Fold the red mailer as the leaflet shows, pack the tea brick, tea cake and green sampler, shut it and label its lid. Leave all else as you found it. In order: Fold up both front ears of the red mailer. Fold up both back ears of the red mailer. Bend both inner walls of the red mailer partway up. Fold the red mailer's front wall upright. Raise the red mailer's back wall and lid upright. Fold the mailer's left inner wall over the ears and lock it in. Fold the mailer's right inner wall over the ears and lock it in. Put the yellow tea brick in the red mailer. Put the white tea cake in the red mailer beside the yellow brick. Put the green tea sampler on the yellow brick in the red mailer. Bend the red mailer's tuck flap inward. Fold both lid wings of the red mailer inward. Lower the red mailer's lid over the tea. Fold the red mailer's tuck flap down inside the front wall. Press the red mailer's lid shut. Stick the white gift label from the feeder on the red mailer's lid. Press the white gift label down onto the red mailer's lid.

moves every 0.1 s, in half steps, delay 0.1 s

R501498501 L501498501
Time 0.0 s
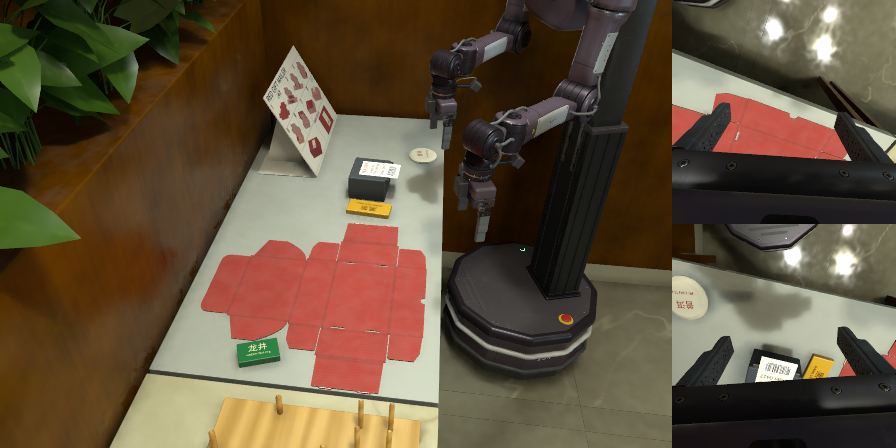C537 R565709628500600500515500401110e625660696 L568707523500600500515500401110e636659583

B501502500
B503506498
R501500501 L501498501 B505511496
B507517495
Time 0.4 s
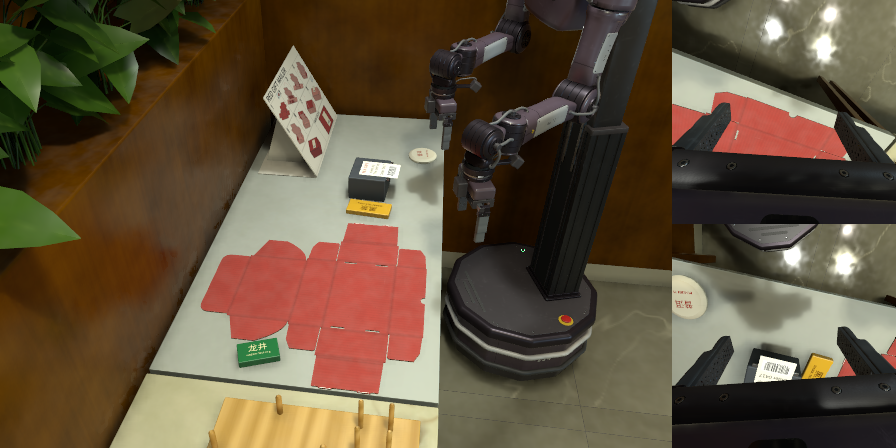C537 R564709627500600500514500401110e625660693 L567706522500600500514500401110e635659580

B510523493
B513529491
B515534490
B517538489
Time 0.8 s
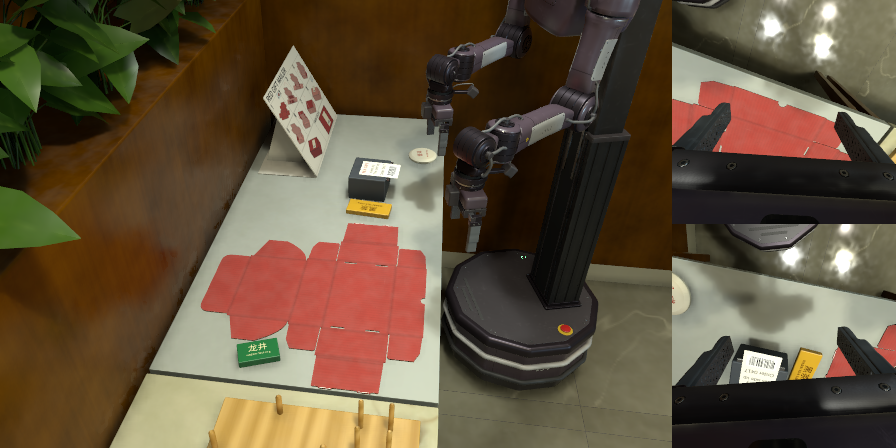C537 R560709616500600500511500401110e622660681 L560706511500600500511500401110e630659568

B519542488
B521546486
B523550485
B524552484
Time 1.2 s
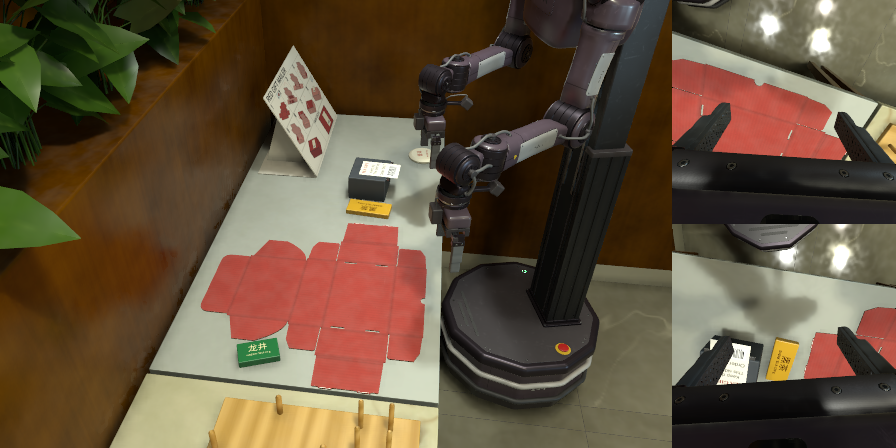C537 R552709599500600500507500400110e617660661 L548706494500600500507500400110e620659547

B525555483
B526557483
B527559482
B527560482
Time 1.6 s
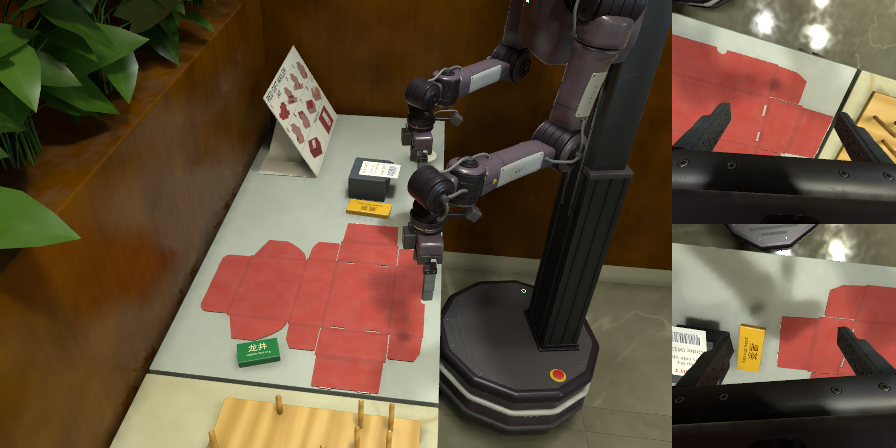C537 R542709578500600500502500400110e610660637 L532707473500600500502500400110e607659523

B528560482
B528560482
B527559482
B526558482
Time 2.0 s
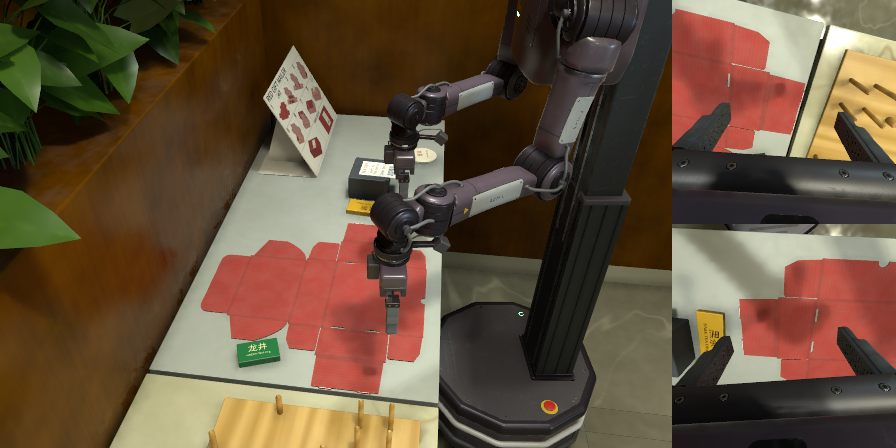C537 R529709556500600500496500400110e601660611 L513707452500600500496500400110e591659498

B526556483
B525554484
B523551485
B522548485
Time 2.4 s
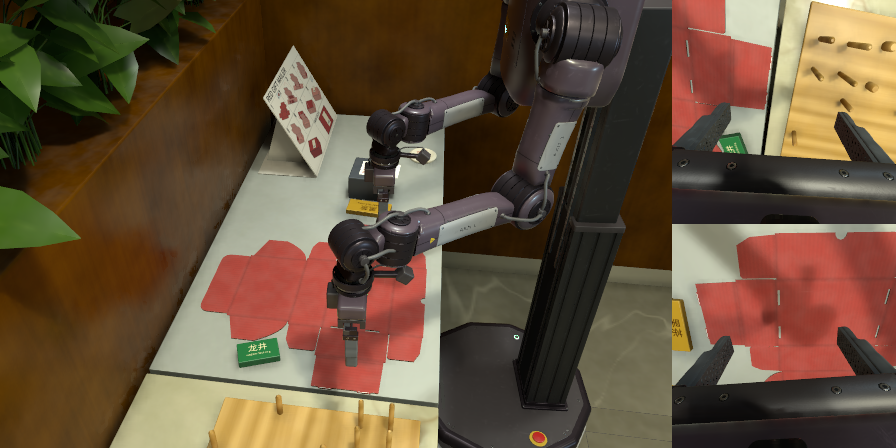C537 R517709537500600500491500400110e591660589 L496707434500600500491500400110e576659476

B520544486
B518540488
B516536489
B514531491
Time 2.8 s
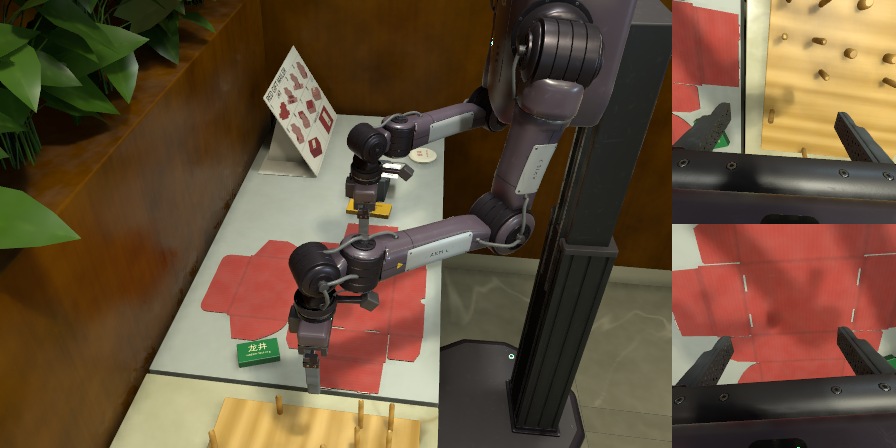C537 R507709523500600500487500401110e584660572 L482707421500600500487500401110e564659460

B511526492
B509521494
B507515495
B504509497
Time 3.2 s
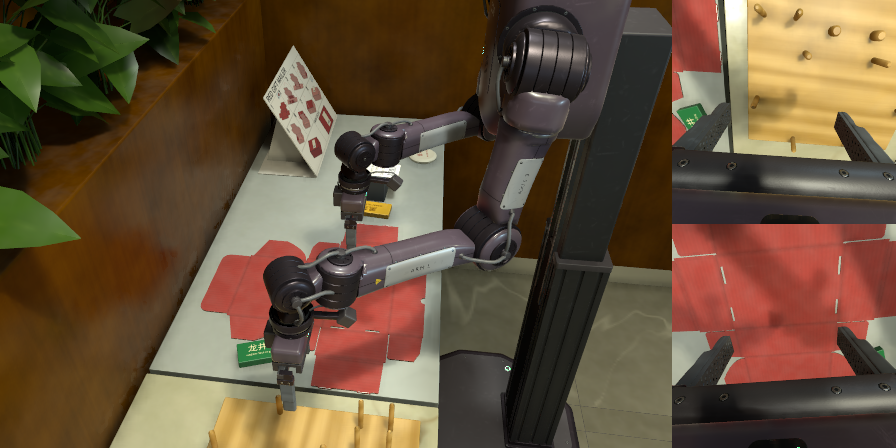C537 R502709516500600500485500401110e579660564 L474707415500600500485500401110e557659452

hold
hold
hold
hold
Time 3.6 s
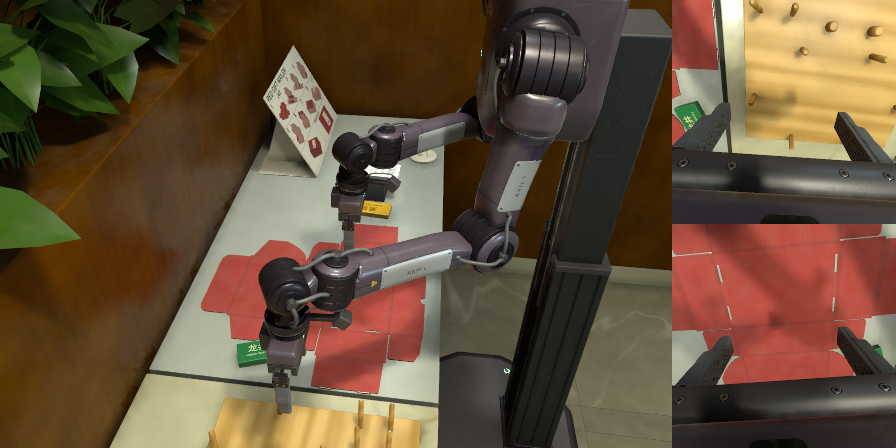C537 R502709516500600500485500401110e579660563 L474706415500600500485500401110e557659451

hold
hold
hold
hold
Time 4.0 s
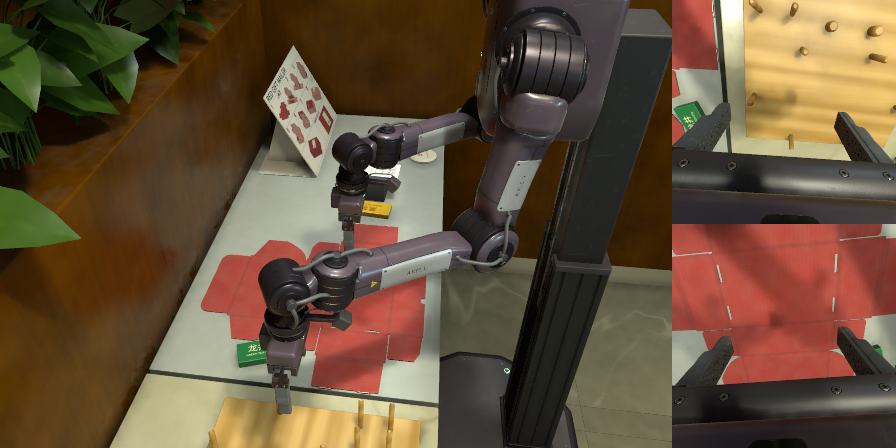C537 R501709516500600500485500401110e579660563 L474707414500600500485500401110e556659451

hold
hold
E498500
E482502
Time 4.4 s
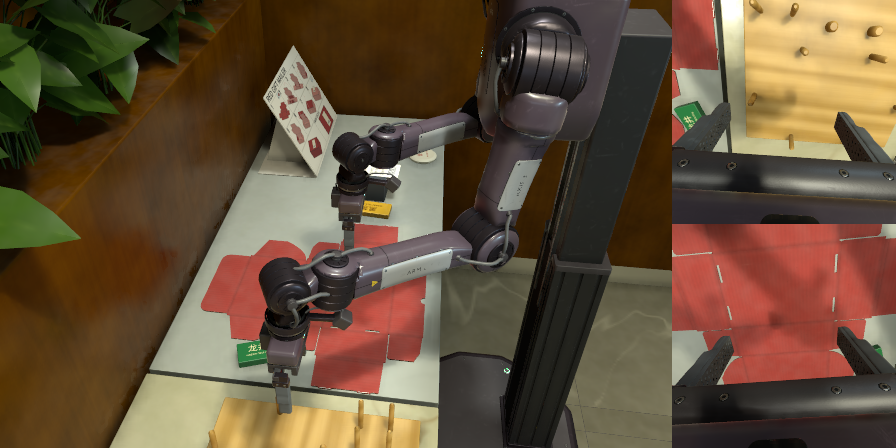C537 R501709516500600500485500401110e579660563 L474707414500600500485500401110e556659451

E453505
E420509
E395512
E386513
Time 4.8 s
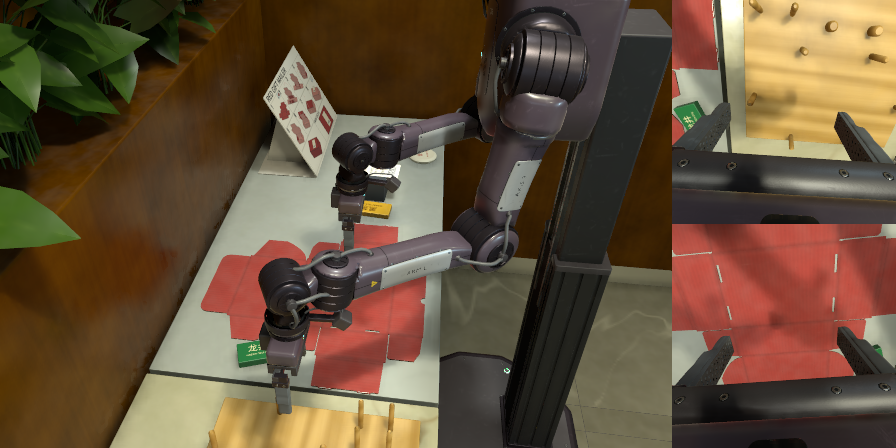C537 R501709516500600500485500401110e579660563 L474707414500600500485500401110e556659451

E396511
E424508
hold
hold
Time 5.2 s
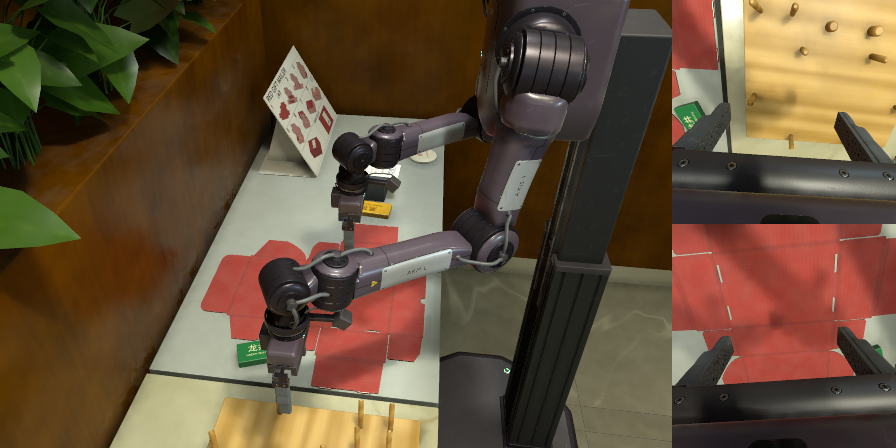C537 R501709516500600500485500401110e579660563 L474707414500600500485500401110e556659451

hold
hold
hold
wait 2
R519508520498500500492 L502498501500500500460
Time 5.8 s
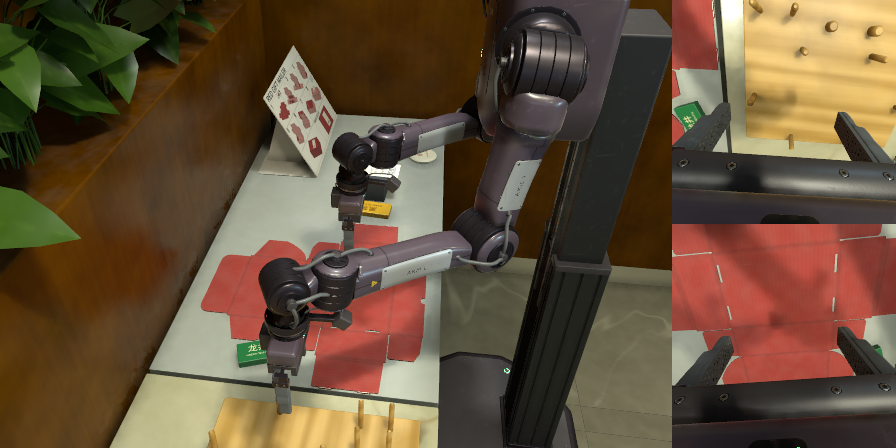C537 R501709516500600500485500401110e579660563 L474707414500600500485500401110e556659451

R539520542498500500479 L502498501500500500460
R556530560496500501500 L502496501500500500460
R566536572496502501465
R571540575496500501500 L502498501500500500460
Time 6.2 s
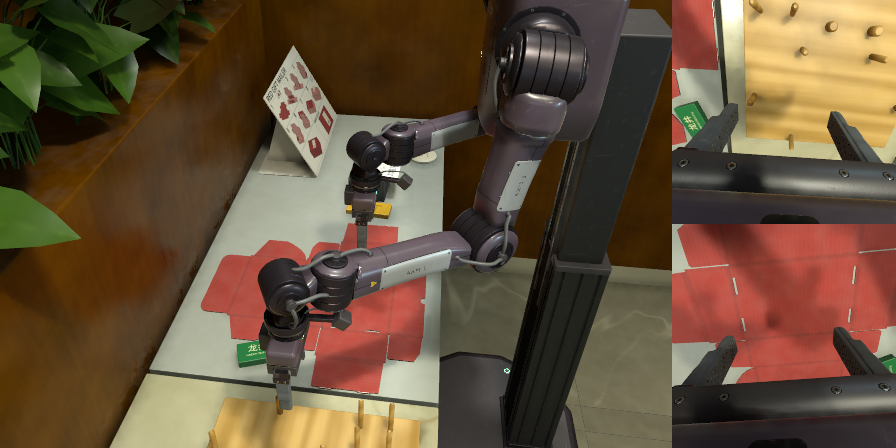C537 R512716528500600498484498401087e594660569 L474706414501600500485500401080e556659451

R569540575496500501475 L502498501500500500462
R568540573496500501500
R568540573496500501486
R569540575496502501500
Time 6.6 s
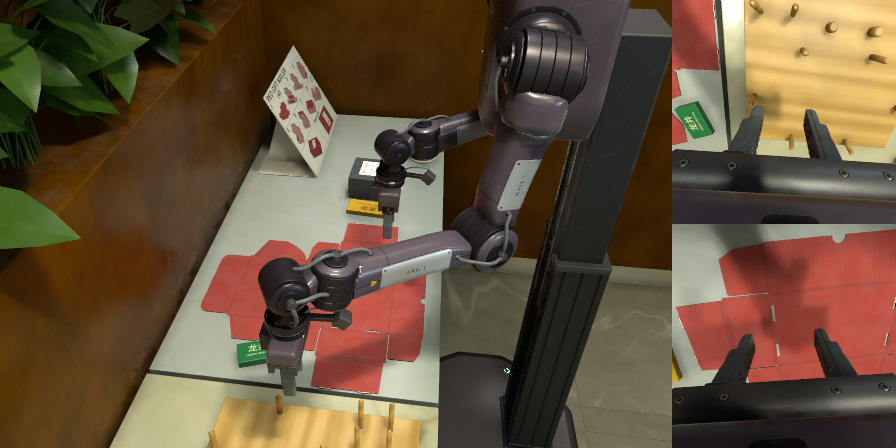C537 R527725544499600494485494401049e614655570 L474706414501600501485501401042e556659451

R566538572496502501493
R556530558496500501500
R539520542
R520510522
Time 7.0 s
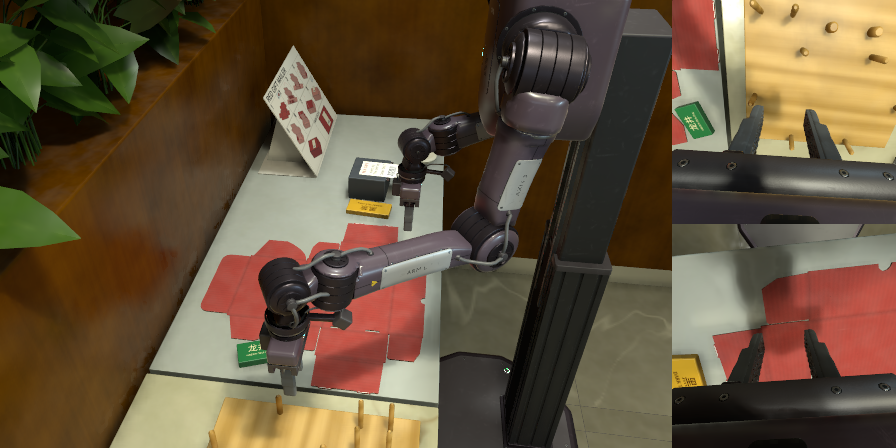C537 R539731557499600491484491402042e626649562 L474706414501600500485501401042e556659451

R506504507
hold
hold
hold
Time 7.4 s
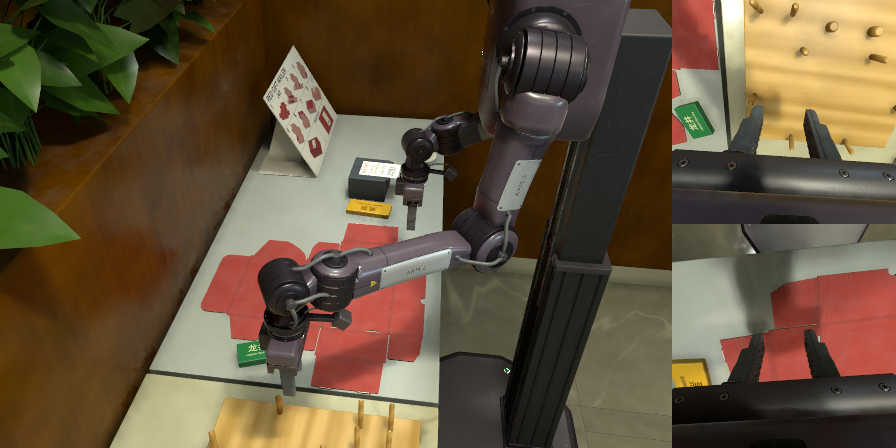C537 R540732558499600491484491402042e626649563 L474706414501600500485501401042e556659451

hold
R504498501 L504498501
L505498503
hold
hold
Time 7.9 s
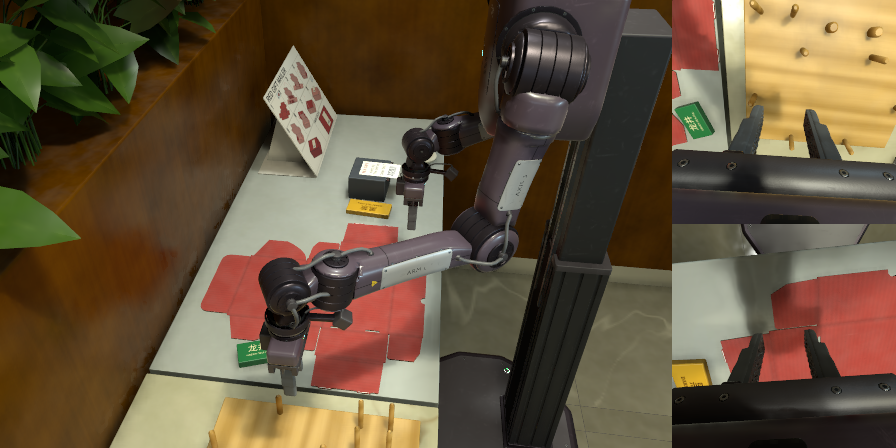C537 R540732558499600492484491402042e627649563 L474706415501600500485501401042e556659451

hold
L502498501498500500500
L507502502496500501500
L512510507492500502500
L518520516488498503500
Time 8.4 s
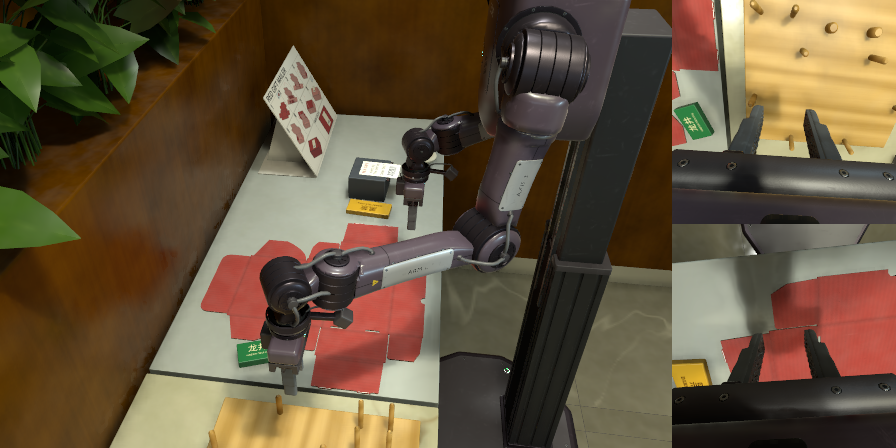C537 R540732558499600492484491402042e627649563 L475707415500600498485498401042e559660451

L528528528486498503500
L536538544486502503500
L547546562489504505500
L562552581495502505500e576494483
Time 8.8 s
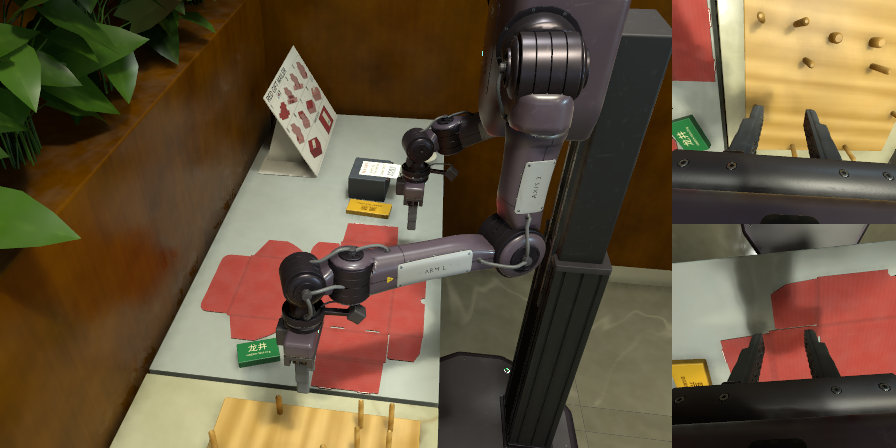C537 R540732558499600492484491402042e627649563 L481715423498599488485488402042e573660447

L579554600503502505500e580488482
L600556619511504503500e586482480
L612548622516504500500e583478485
L614536616521502495500e572476490
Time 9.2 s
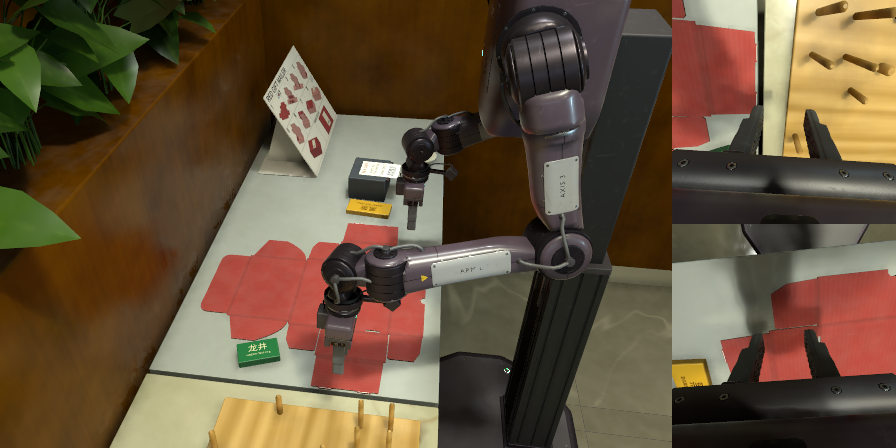C537 R540732558499600491484491402042e626649563 L500727445495599491483490402042e592656442

L609526604523500492500e558476493
L596516587520498491500e548478496
L574508564515498492500e535484501
L544504534509498496500e519492503
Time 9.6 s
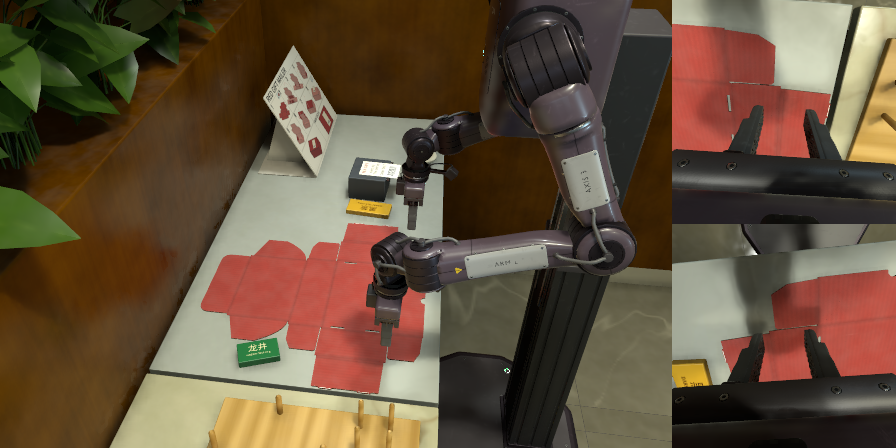C537 R540732558499600491484491402042e626649563 L522732467500600506483506402042e602651440

L516500513e507498504
Le500500506
L500500500
hold
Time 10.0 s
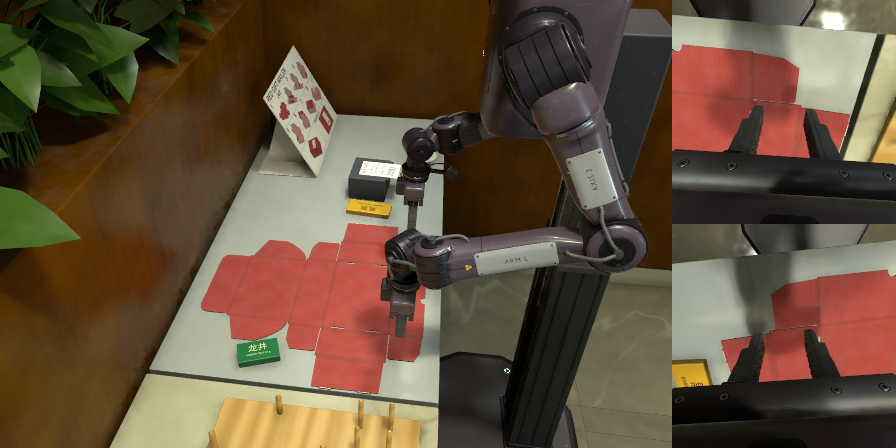C537 R540732558499600491484491402042e626649563 L526732469501600509484509402042e603650440

R502504500 L502504500
R500524500 L501524498
R498546499 L501546498
R497564497 L500564500
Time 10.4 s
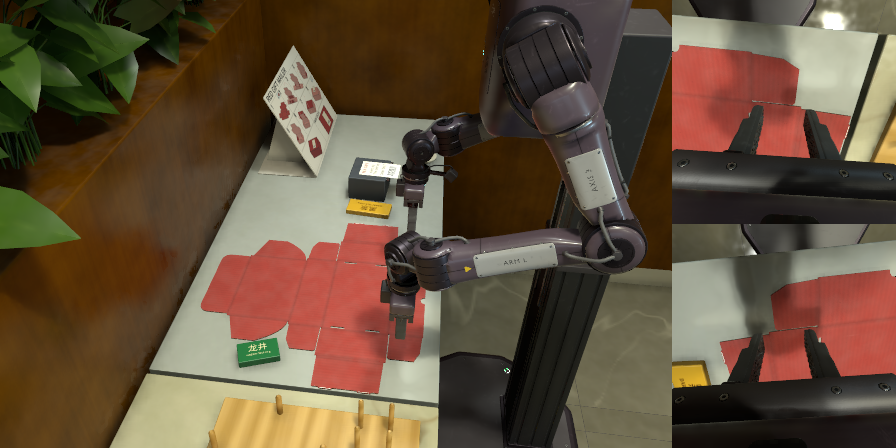C537 R540736558499600491484491402042e624650564 L526736469501600508484509402042e601651436

R499572496 L502572500500500498500
R500570500 L502570500
R502560500 L502560501
R501540498 L503540503
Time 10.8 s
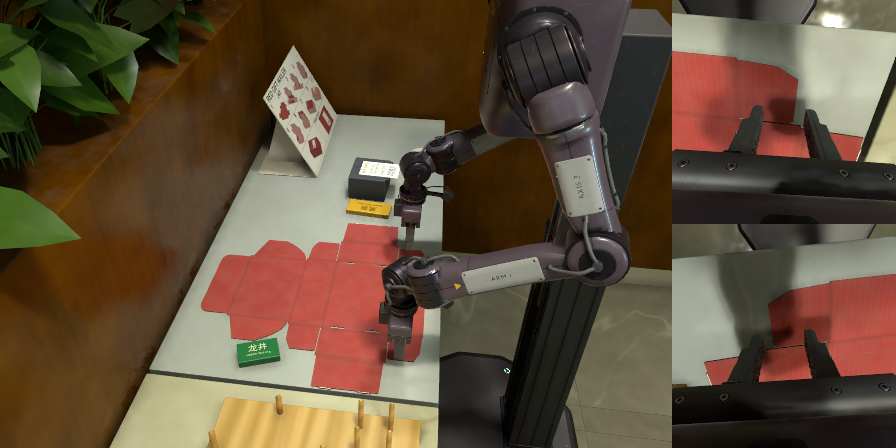C537 R539751557499600492484491402042e618653565 L526751469502600508484508402042e594653433

R500520494 L503520505
R502508491 L502508510
R501504487 L503504514
R499504482 L505504519
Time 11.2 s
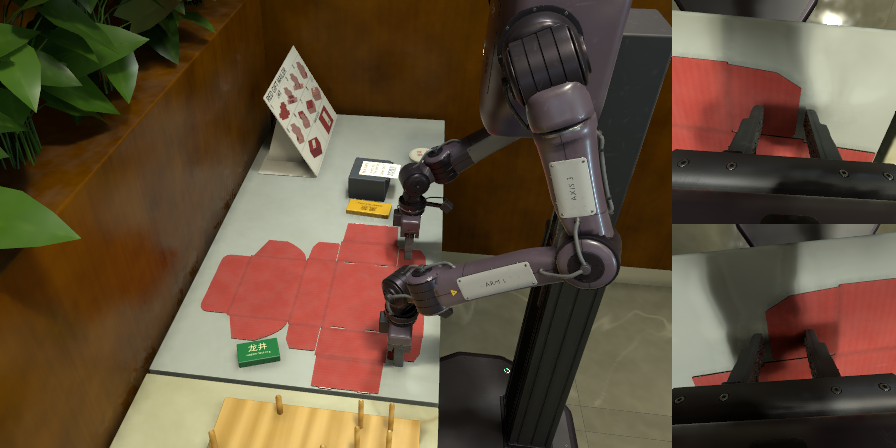C537 R539755556498600492484492402043e617654566 L526755470502600507485507401043e592653433

R498504478 L505504521
hold
hold
hold
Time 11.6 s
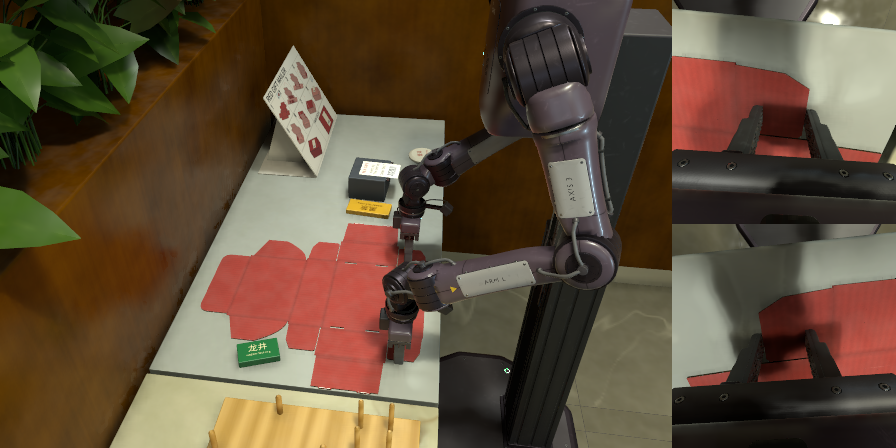C537 R539755555499600493484493402043e616654567 L526755472501600506485506401044e592653433

Re498502507
Re497502519
R501502489e497500519
R501496489e500498508 L505496511
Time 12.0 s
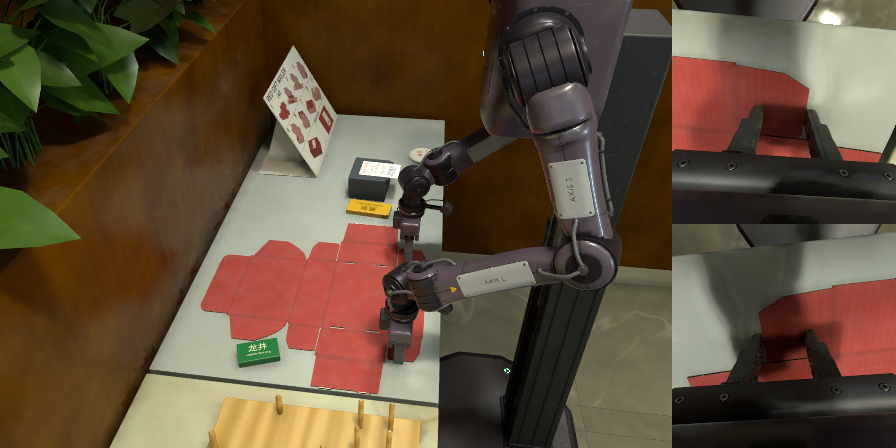C537 R539755555499600494484493402043e616654571 L526755472501600506485506401044e592653433

R501486489e506498499 L505488511
R499476488494498501500 L503478512506502500500
R500470485492498502500 L503470514508502500500
R499464480488500503500 L505462519512500499500
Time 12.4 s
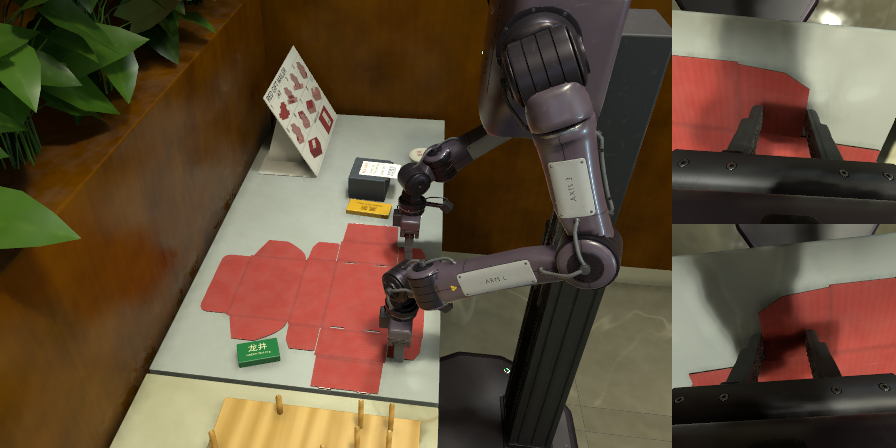C537 R539752554499600492484492402043e618653571 L526752472502600508484508402044e594653433

R498460476484500502500 L506458525516500498500
R498458468481498507500 L508458533521502501500
R496458460480498511500 L510460541522502505500
R496464452478498512500 L512466548524502504500
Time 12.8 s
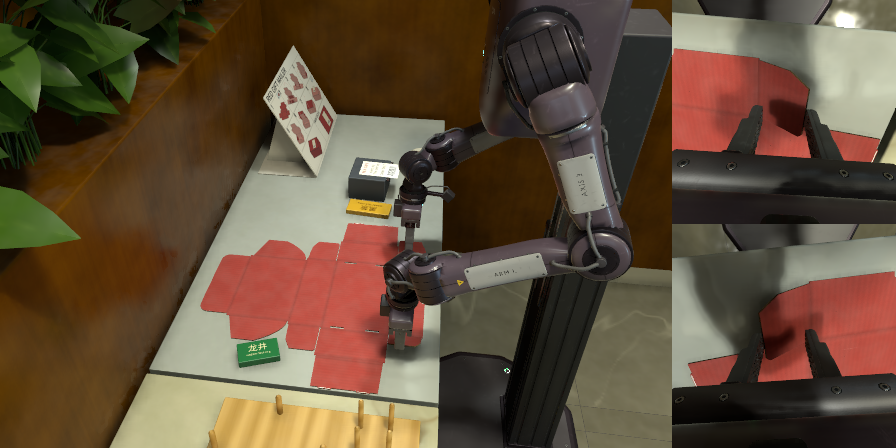C537 R538743551495598483485482403043e622651562 L527743476501598518484518403044e601652439

R494472446476498512500 L512472555528502503500
R493482440475498515500 L513482561529502507500
R494494436475498517500 L514494564529502509500
R494508436479498516500e503496489 L514510564524502506500
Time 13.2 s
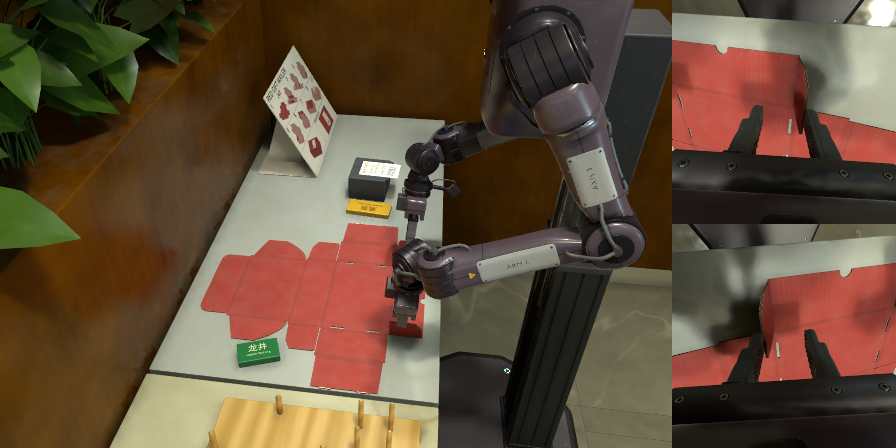C537 R537736540485594468489466407041e625648552 L528736486496594534481533408042e605650443

R493524442484498510500e500504515 L513524559520502505500
R494538454489500507500e494508518 L511540545511500503500
R492536461496500507500 L505538542505500505500
R498540476501500504500 L504540526
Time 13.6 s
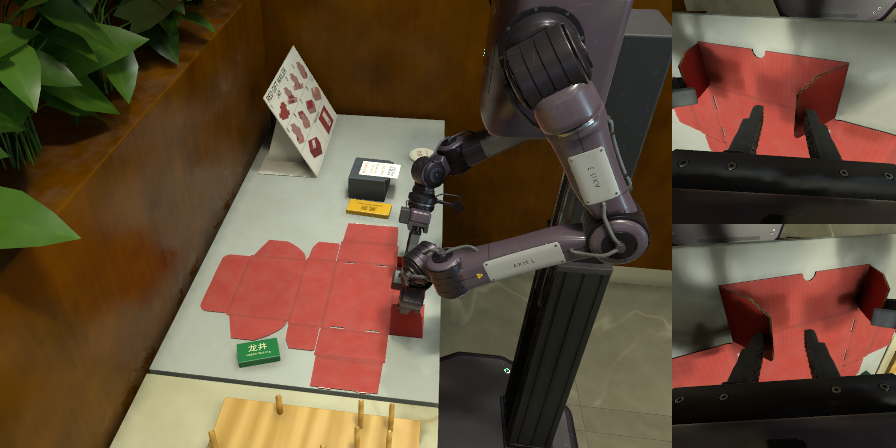C537 R535741528478589459493457410042e624649555 L531741498492589545479543412042e606651445

R501544489502500501500 L505542511499500502500
R501538498502500500500 L502538501
R502532501 L500530498
R501520504 L501520498
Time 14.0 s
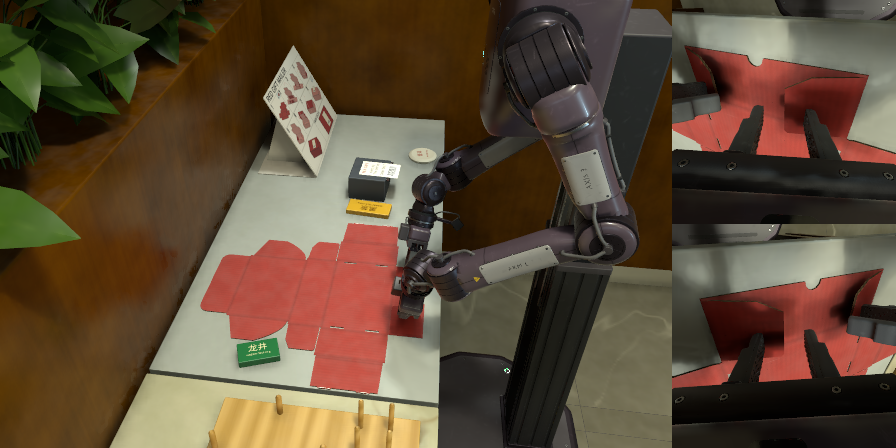C537 R535750526478589460493458409041e620651556 L531750500491589544478542412042e602652446

L500508498
R501492506502500500500 L501494496498500499500
R502476510506502499500 L500476492496498499500
R504456516510502498500 L498456484490498502500
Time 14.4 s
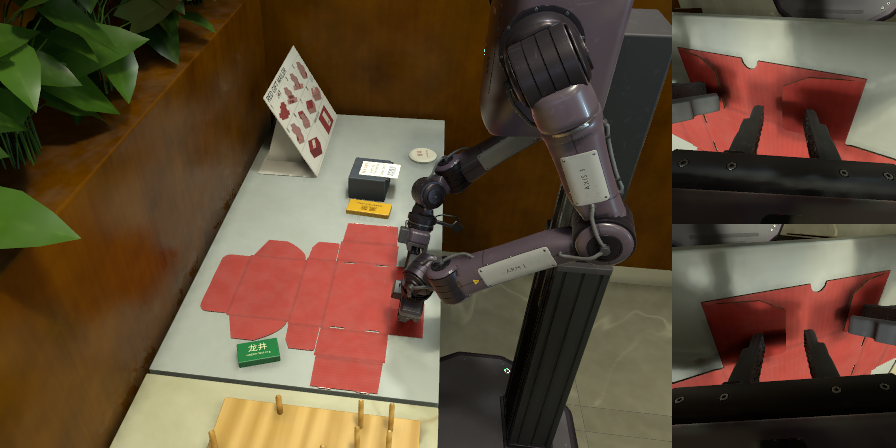C537 R535749527478590462493459409042e622651556 L531749500491590543478541411042e604651446

R505442521514502498500 L497442478484498502500
R505438528518504498500 L497438474482496502500
R504442526520504497500 L497442474480496503500
R502464516514502498500 L498464484486498503500
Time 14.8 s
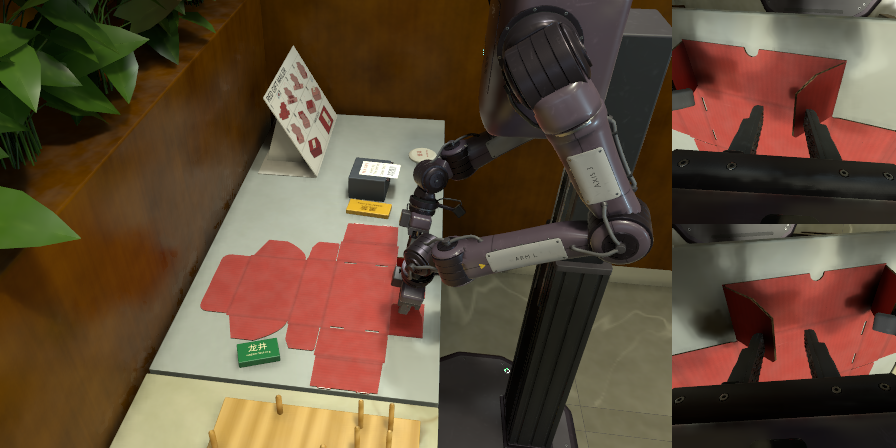C537 R536737532479594473490470405042e628647561 L530737494489594532480530407042e609647441

R501488506 L499488496
hold
hold
hold
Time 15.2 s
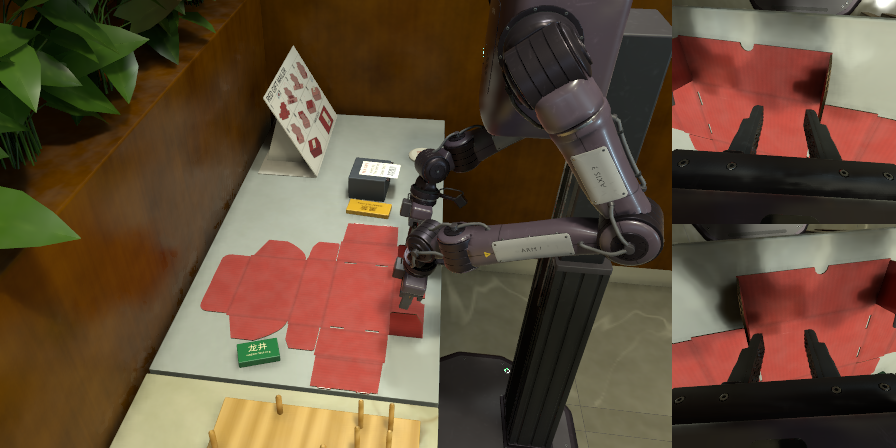C537 R536734533479595477489474404042e629647562 L530734493487595528480526405042e610647440

hold
L500500500
hold
L500502500
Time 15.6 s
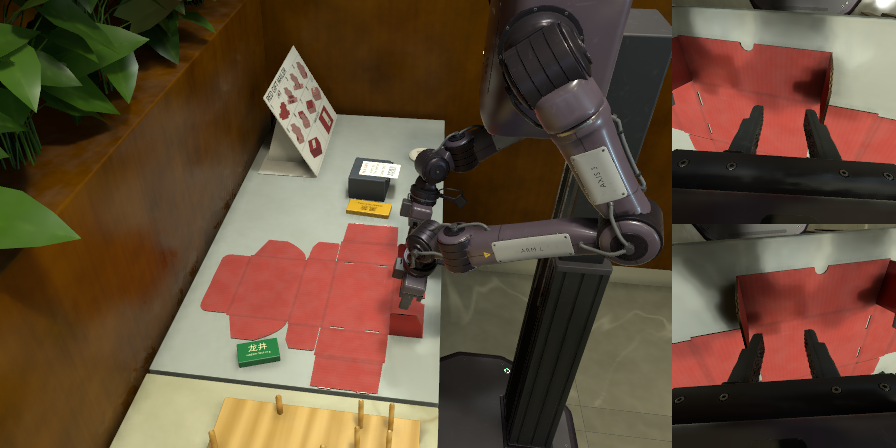C537 R536734533479595477489474404042e629647562 L530734493487595528480526405042e610647440

hold
L500500500
hold
R493498506 L491496496498500499500
R476494520501500498500 L470492487
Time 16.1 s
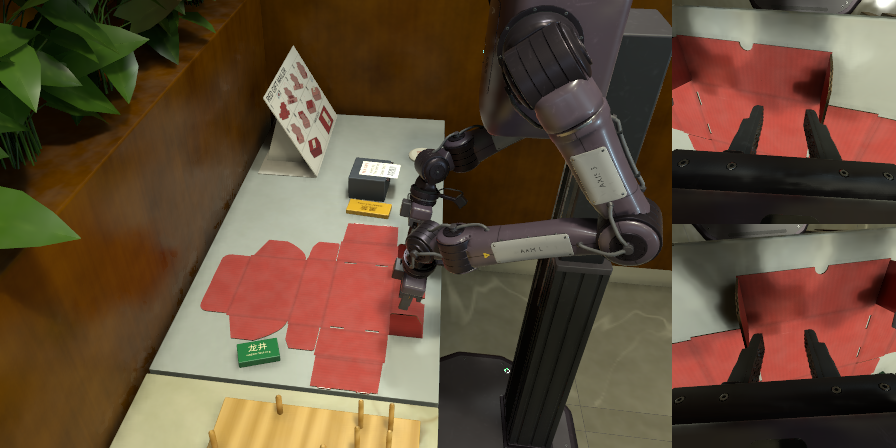C537 R536734533479595477489474404042e629647562 L529734493488595528480526405042e609647440

R457492536503500495500 L448490480497500497500
R442496548505502495500 L429494473495498495500
R431502555504502493500 L418498469492498494500
R430506557506500490500 L415506468490500494500
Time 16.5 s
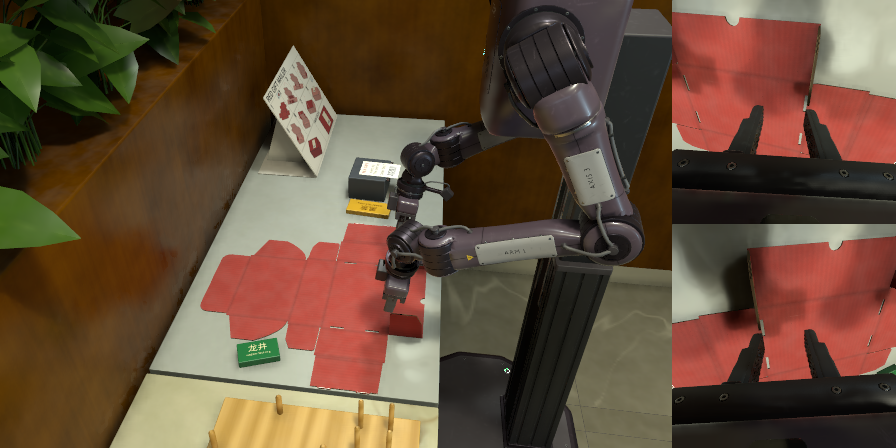C537 R525733542482596480488477403042e618653558 L517733488490596525482523404042e599654448

R430516557510500489500 L415516468488500493500
R430526557510502489500 L418526469488498493500
R431532555510502489500 L418532471488498493500
R434536548510500491500 L423536474488498493500
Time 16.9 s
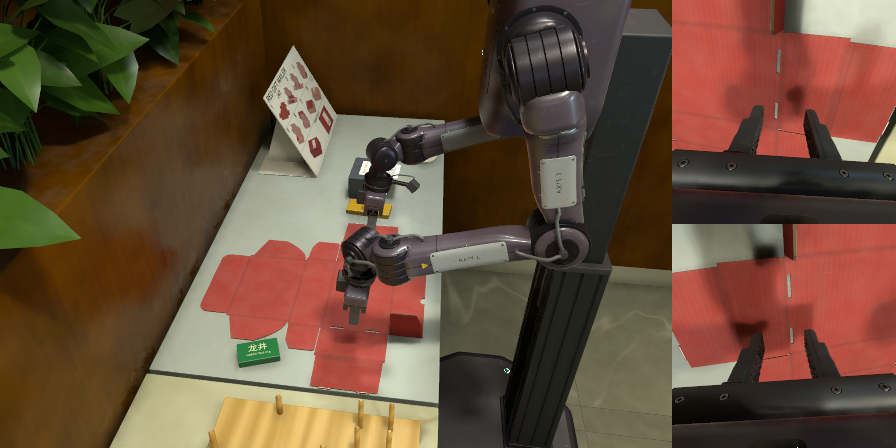C537 R509738554490598485485484402042e598659561 L498737481495599517483516403042e579660451

R438538540508500492500 L429538481488500495500
R442540531505500495500 L435540488493500496500
R446542524503500495500 L441542494497500497500
R451546519501500496500 L446546499497500497500
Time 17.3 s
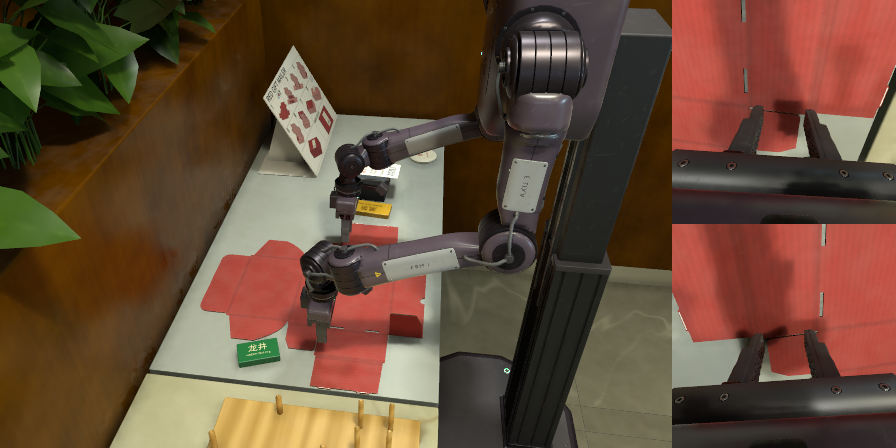C537 R495747563497599491485490402042e579660566 L481747478500599510484510402042e559660451

R462540512501500498500 L459542502
R482526502 L482526502498500500500
R497514495 L501512506
R503504489 L507502511
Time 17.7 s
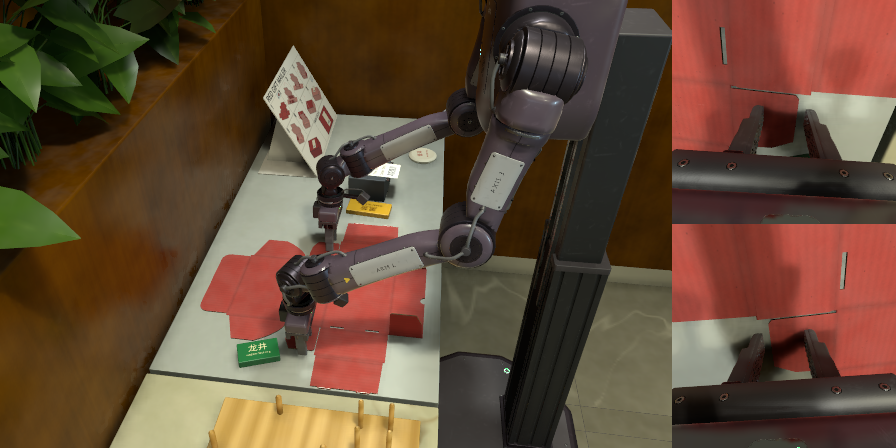C537 R488755564499600491485491402042e569659568 L474755478502600508484508402042e549658452

R502500485 L506500515
R500500485 L503500514
R499500488 L501500512
R499500488
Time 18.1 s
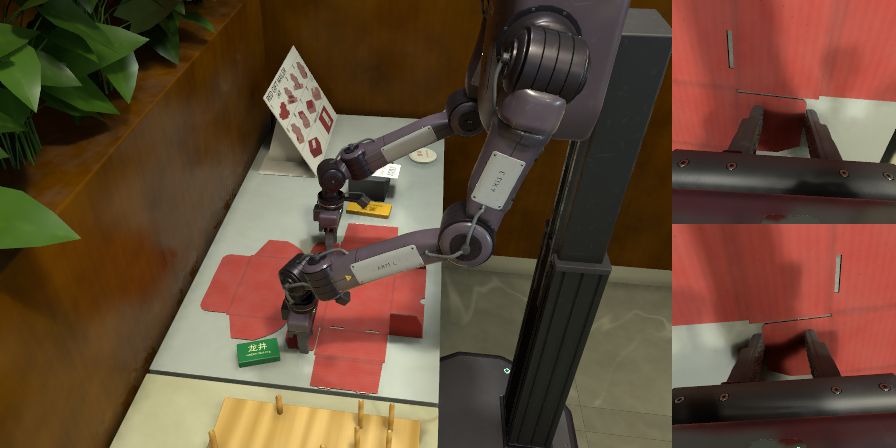C537 R488755563499600492484492402043e569659567 L475755480502600508485508401043e549658453

hold
hold
hold
Re490498511
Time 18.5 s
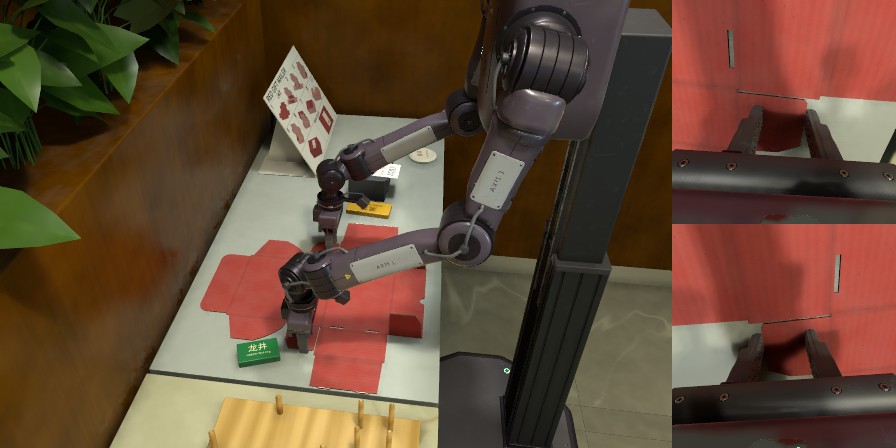C537 R488755563499600493484493402043e569659567 L475755480502600507485507401044e549658453

Re489498521
Re487496522
R499498490 L505496511
R499492490e494498508 L504490509
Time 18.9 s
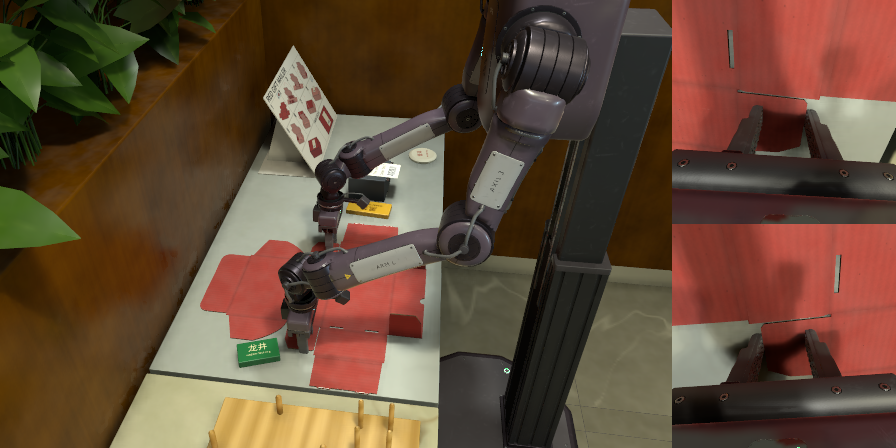C537 R488755563499600493484493402043e568658572 L475755480502600507485507401044e549658453

R501482487 L504484509
R498474486494500501500 L505476511506500500500
R500468484490500502500 L504468517510500499500
R498460478486498503500 L505462521512502499500
